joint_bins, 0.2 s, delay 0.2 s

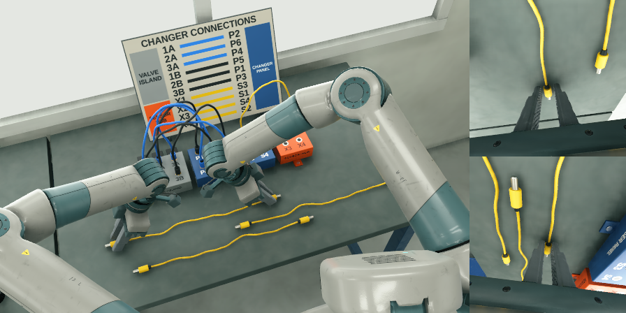R joints 112 -8 -125 91 -69 83 -8, 545 -3 17, 3 -48 -88, 100 6 1, 13. L joints 110 49 -125 118 -98 94 -20, 519 409 17, -4 49 -87, -100 -7 0, 25. Torso joints 595. Base. Camera -70 203 1053, 59 -11 -80, -24 -97 -4

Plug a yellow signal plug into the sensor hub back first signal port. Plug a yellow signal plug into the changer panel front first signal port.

128 128 128 128 128 128 128 1 128 128 128 128 128 128 128 0 128 128 128 128
